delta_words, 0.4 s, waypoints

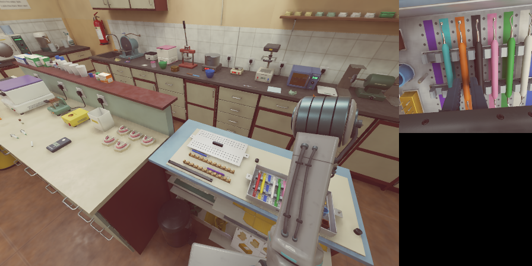R 457 680 369, 0 100 0, -88 0 47, 15. Base. Camera 724, 0 64 77, 100 0 0

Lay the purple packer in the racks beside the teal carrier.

R left 18 up 40 away 7 B500500500
